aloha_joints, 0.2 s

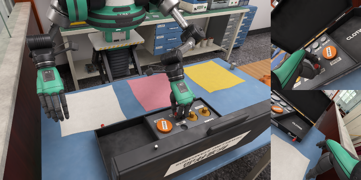R joints -6 35 20 131 38 -86 9, 409 -347 128, 0 1 -100, 100 0 0, 96, tips 15 -12 123, 21 106 124, 4 106 125, -13 107 122, -28 104 102. L joints 52 26 -62 95 21 -77 59, 550 47 54, 1 0 -100, -100 0 -1, 10, tips 15 -34 125, 24 -59 126, 6 -58 125, -10 -43 56, -22 -42 51. Torso joints 281. Base. Camera 925 -301 546, -72 33 -61, 41 91 1
[0.909, 0.445, -1.089, 1.650, 0.361, -1.343, 1.023, 0.10, 0.015, -0.034, 0.125, 0.024, -0.059, 0.126, 0.006, -0.058, 0.125, -0.010, -0.043, 0.056, -0.022, -0.042, 0.051, -0.106, 0.606, 0.351, 2.279, 0.669, -1.497, 0.161, 1.00, 0.015, -0.012, 0.123, 0.021, 0.106, 0.124, 0.004, 0.106, 0.125, -0.013, 0.107, 0.122, -0.028, 0.104, 0.102, 0.281, 0.000, 0.000, 0.000]

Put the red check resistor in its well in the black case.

[0.910, 0.444, -1.088, 1.650, 0.361, -1.344, 1.023, 0.12, 0.015, -0.032, 0.125, 0.024, -0.060, 0.126, 0.006, -0.059, 0.125, -0.010, -0.043, 0.056, -0.021, -0.042, 0.051, -0.106, 0.606, 0.351, 2.279, 0.669, -1.497, 0.162, 1.00, 0.015, -0.012, 0.123, 0.021, 0.106, 0.124, 0.004, 0.106, 0.125, -0.013, 0.107, 0.122, -0.028, 0.104, 0.102, 0.281, 0.000, 0.000, 0.000]
